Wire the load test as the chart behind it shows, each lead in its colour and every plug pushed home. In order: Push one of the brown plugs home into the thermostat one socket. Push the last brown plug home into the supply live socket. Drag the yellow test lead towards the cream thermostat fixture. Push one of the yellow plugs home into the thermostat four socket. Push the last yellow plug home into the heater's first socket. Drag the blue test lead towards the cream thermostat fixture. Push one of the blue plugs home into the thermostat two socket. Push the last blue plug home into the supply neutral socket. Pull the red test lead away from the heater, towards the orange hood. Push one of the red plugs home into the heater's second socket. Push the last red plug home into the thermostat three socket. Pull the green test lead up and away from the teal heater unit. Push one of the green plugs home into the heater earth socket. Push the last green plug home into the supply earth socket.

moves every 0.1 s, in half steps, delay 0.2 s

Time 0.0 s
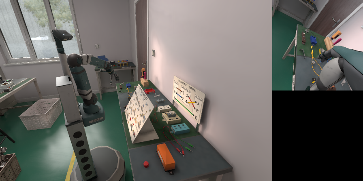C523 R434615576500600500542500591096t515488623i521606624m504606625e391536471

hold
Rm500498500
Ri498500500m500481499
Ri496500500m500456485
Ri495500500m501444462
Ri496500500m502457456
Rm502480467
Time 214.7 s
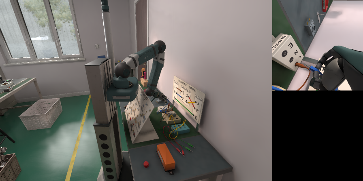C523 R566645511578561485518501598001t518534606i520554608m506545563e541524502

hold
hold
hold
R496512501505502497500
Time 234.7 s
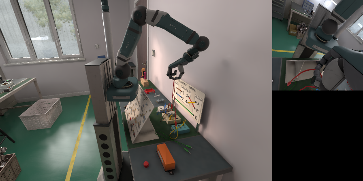C523 R552564429492599487412499548000t518537606i520548607m506544565e506476449

hold
hold
hold
hold
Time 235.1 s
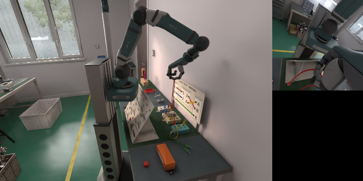C523 R552564429492599487412499548000t518537606i520548607m506544566e506476449

hold
hold
hold
hold
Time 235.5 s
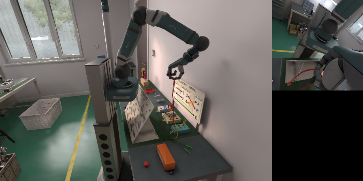C523 R552564429492599487412499548000t518537606i520548607m506544566e506476449

hold
hold
hold
hold
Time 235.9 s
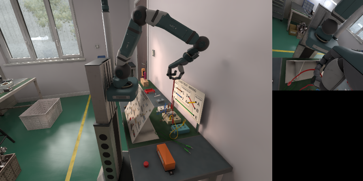C523 R552564429492599487412499548000t518537606i520548607m506544566e506476449

hold
hold
hold
hold
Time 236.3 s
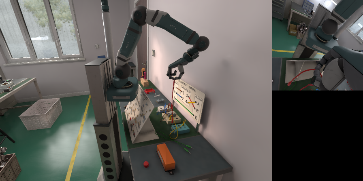C523 R552564429492599487412499548000t518537606i520548607m506544566e506476449

hold
hold
hold
hold
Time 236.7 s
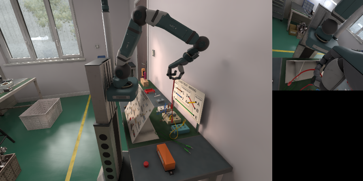C523 R552564429492599487412499548000t518537606i520548607m506544566e506476449

hold
hold
hold
hold
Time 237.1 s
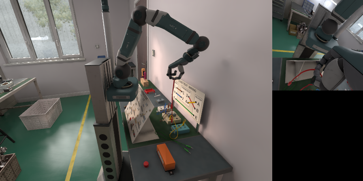C523 R552564429492599487412499548000t518537606i520548607m506544566e506476449

hold
hold
hold
hold
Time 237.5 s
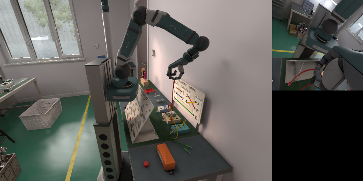C523 R552564429492599487412499548000t518537606i520548607m506544566e506476449

R509498494496502493500
R520496487495504487500
R531496483493504479500
R540498478490504474500
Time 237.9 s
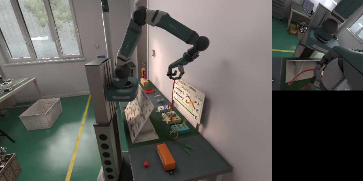C523 R553564428494599486412502548000t518537606i520548607m506544566e505476449

R544502479489504472500
R549510482489502470500
R558516484488500466500
R566520483487498460500t500504498i501496497m500500499
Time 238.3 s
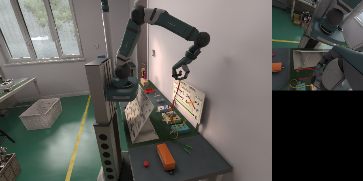C523 R562563424511597480416520550000t518537606i520548607m506544566e504475449

R572524481486498458500i501495497
R572528483486498458500i501495496m500501498
R563538489489498463500t501505498i501494496m500501498
R551546496491496471500m500501498
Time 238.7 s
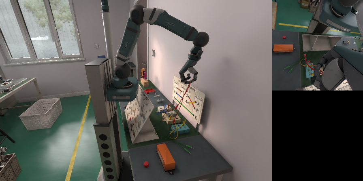C523 R577567420536589471425546547000t518538606i520548607m506544566e503475450

R541550499493494479500
R535552500494496483500m500500499
R525554492497498488500
R513554485499500494500
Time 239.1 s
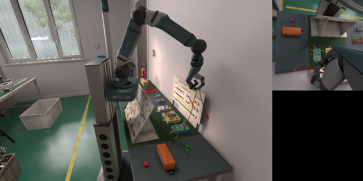C523 R589576418555577467436564541000t518538606i520548607m506545563e506476449

R504552481500504500500
R497548478500506502500
R493548471501506504500t500504498i501496497
R492548465502508508500t500502499i501497498m500500501
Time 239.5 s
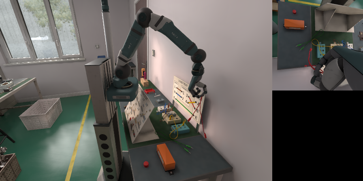C523 R593588415558573465439568541000t518538606i520548607m506545563e512479447

R495548460504510507500m500499502
R500546455504510507500m500499503
R506546454501508506500
R510546453501508506500m500500502
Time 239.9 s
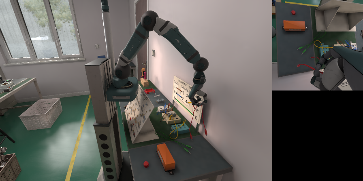C523 R592598408553576463439565546000t518537606i521548607m506545564e519484442

R514546454501508504500
R518546453501508504500
R520546454501508504500t500503499
R519548457501508504500
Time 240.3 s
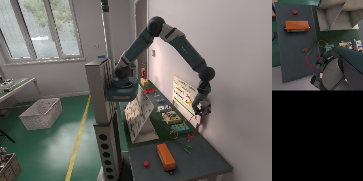C523 R593608397547579461439561550000t518537606i521548607m506544566e527492435

R509544461503506505500
R498540466504506507500
R492538467504506507500
R488538468504506507500
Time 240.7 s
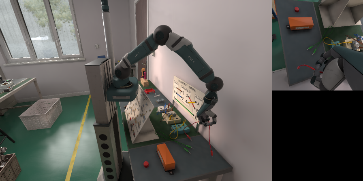C523 R596618388542582460440558555000t518537606i521548607m506544567e534503428

R477538471507508511500
R463536474510510516500
R451534476510510518500
R446534480513510520500
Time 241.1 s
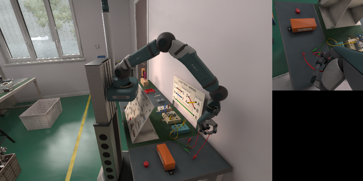C523 R594626382536585461439553559000t518537606i521548607m506544567e537511422

R443536483513510522500
R445538482515510521500
R447540484515510521500
R449540485515510521500
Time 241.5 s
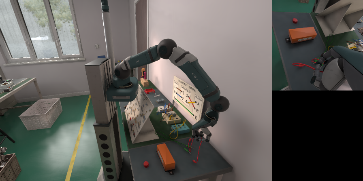C523 R581635377519593468437536569000t518537606i521548607m506544567e537518415

R450542487515510519500
R452542489515510519500
R461538491514508515500
R468532493511506514500
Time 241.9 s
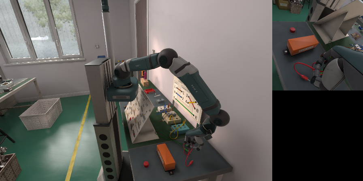C523 R569644373502598479438518577000t518537606i521548607m506544567e537529407

R474528494509506510500
R478526495506506509500
R483522498506504507500
R487518499505502505500
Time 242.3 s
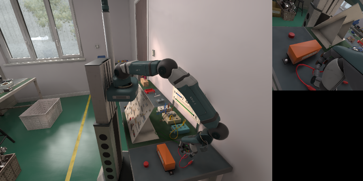C523 R561651372491599488441505581000t518537606i521548607m506544567e536540402

R494510499
hold
R500500500
hold
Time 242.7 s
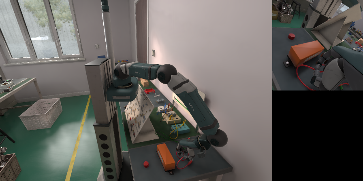C523 R558655371487599491443500582000t518537606i521548607m506544567e535545401

hold
hold
Rt500502499
Rt500499500i499502499m500500502
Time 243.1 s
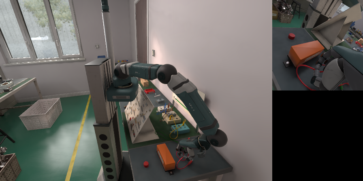C523 R558655371487599491443500582000t518537606i521548607m506544567e535545401

Rt500494502i498511500m500499505
Rt499491500i497517500m500500506
Rt500490500i497517500m500500506
Rt500494500
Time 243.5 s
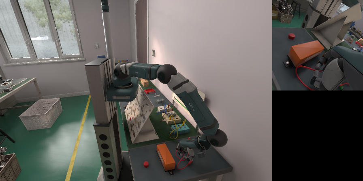C523 R558655371487599491443500582000t517534607i520554607m506544570e535545401

Ri499504500
hold
hold
hold
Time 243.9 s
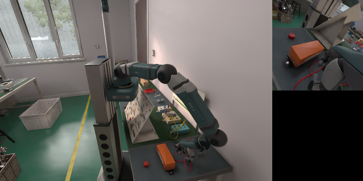C523 R558655371487599491443500582013t517527607i517567607m506544574e535545401

hold
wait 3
R500482502
R503460503
R506440509494504501500
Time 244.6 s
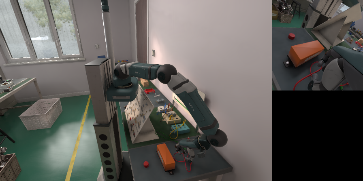C523 R558655371487599491443500582013t517527607i517567607m506544574e535545401

R509432514487512505500
R510454518475526508500
R511484520465540508500
R513502520461548507500
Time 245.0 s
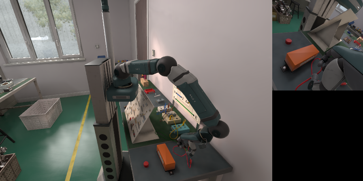C523 R559644373486598487446503584013t517527607i517567607m506544574e535534403

R513508520460550505500
R512510518462552503500
R512510518465554498500
R510510518466554496500
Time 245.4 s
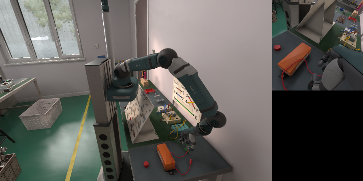C523 R561642377473590467475526593013t517527607i517567607m506544574e537527408

R510508518468554493500
R513506520470556493500
R513506522473556490500
R511506522474556486500
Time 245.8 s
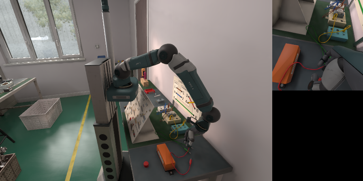C523 R564644381459581459513550586013t517527607i517567607m506544574e537522412

R511506522476556483500
R513504522479558480500
R513504522480558478500
R514506524484558477500
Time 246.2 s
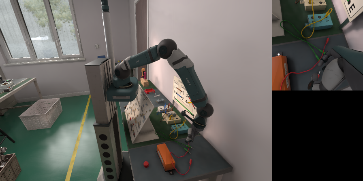C523 R566645386450578463550561561013t517527607i517567607m506544574e537517416

R514504525488558476500
R514504525490556474500
R514504525493556471500
R512506526495556470500
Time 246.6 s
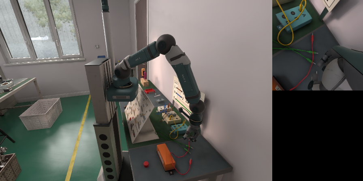C523 R570646392449583475579556525013t517527607i517567607m506544574e536511419

R513508528499556467500
R515514531500552463500
R518522533501548461500
R518530535501540459500
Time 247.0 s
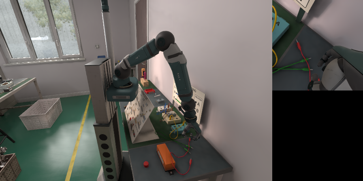C523 R573648398462592491592537486013t517527607i517567607m506544574e535508421

R516536533501532459500
R513530528501522467500
R510520518501514477500
R506508509
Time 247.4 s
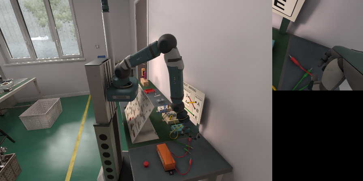C523 R578654405489599499590509458013t517527607i517567607m506544574e539513423

hold
R500500502500500498500
hold
hold
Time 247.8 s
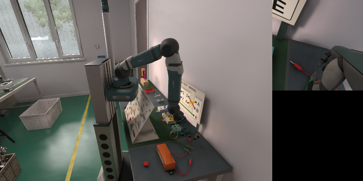C523 R579657407499600500588501453013t517527607i517567607m506544574e542517423

R508514508500496500500
R517530519500494502500
R520542526500492502500
R520544526500492500500
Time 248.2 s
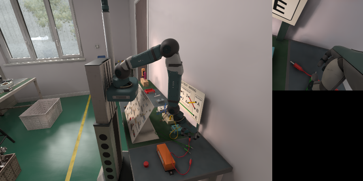C523 R580658408500600500588500453013t517527607i517567607m506544574e542518423

R515540521500494498500
R509534514500496498500
R504530509500498500500
R503524503
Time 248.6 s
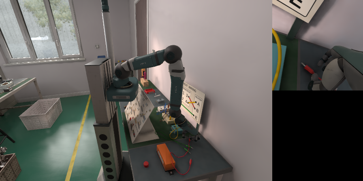C523 R584667413500600500591500458013t517527607i517567607m506544574e547527425

R500512502
hold
hold
R500502500t500505500i500496501
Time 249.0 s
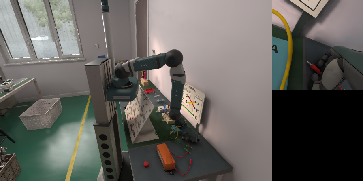C523 R584672414500600500591500459013t517527607i517567607m506544574e549531426

hold
Ri500496501
Ri500495500
Rt500501500
Rt500501500i500495500
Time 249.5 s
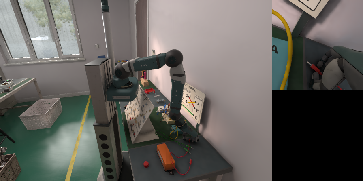C523 R585672414500600500591500459008t517531607i518564608m506544574e549531426

Rt500502500i500495500
Rt500503500
Rt500503500i500495500
Rt500503500
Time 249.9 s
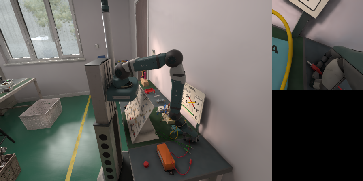C523 R585672414500600500591500459004t517533607i518560608m506544574e549531426

Rt500499499i500499499
Rt501501498i501498498m500500498
Rt501502498i501497498m500500497
hold
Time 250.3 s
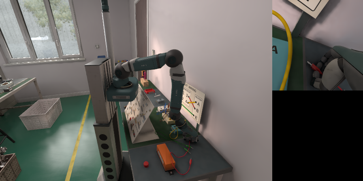C523 R585672414500600500591500459001t517535607i518558608m506544574e549531426

Rt500503499m500500497
Rt500503499i500497499m500500497
Rm500500497
Ri500496499m500500497
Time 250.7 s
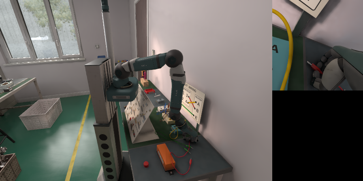C523 R585672414500600500591500459001t518535606i519557607m507544571e549531426

Rm500500497
Rm500500497
Rt500504498m500500497
hold
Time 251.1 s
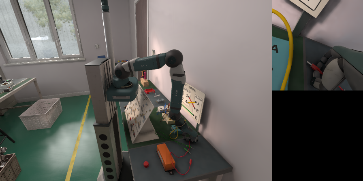C523 R585672414500600500591500459000t518535606i519556607m507544568e549531426

Rm500500497
hold
hold
hold
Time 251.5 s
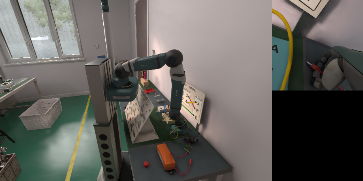C523 R585672414500600500591500459000t517535606i519556607m507544564e549531426

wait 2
R502502500505508497500
R504502501511518493500
R506500501518528490500
R509500502525538484500
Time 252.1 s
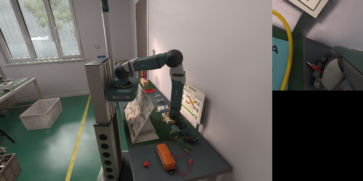C523 R585672414501600502590500457000t517535606i519556607m507544563e549532426

R509500502528544479500
R509500502527544475500
R509502502527542473500
R509502502526540469500
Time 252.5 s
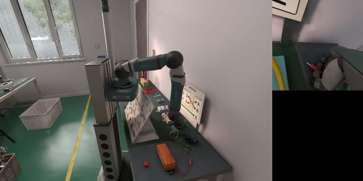C523 R587672415514598516576500435000t517535606i519556607m507544563e549533425

R507502503525536465500
R505502503523532466500
R502504501516524472500
R502504500510514481500
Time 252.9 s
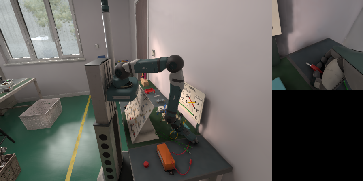C523 R590671416542587526554500416000t517535605i519556607m507544563e551539424

R500504500506508490500t501503500m500501500
hold
hold
hold
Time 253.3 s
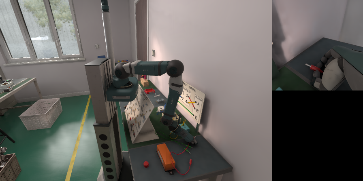C523 R591671416558577528542500409000t517535605i519556607m507544563e551545424

hold
R502484500t501504499i501495498
R500464500496498501500t502507497i502492496m500500501
R496448501489490507500t502510495i502490494
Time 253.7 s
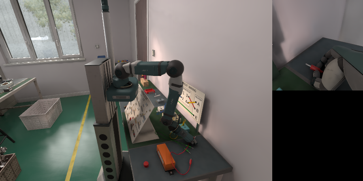C523 R590671416558577528542501409000t517535606i519556607m507545563e551545424

R494440501478480513500
R491446506468468520500m500500499
R490456509458458524500
R492462510455452527500
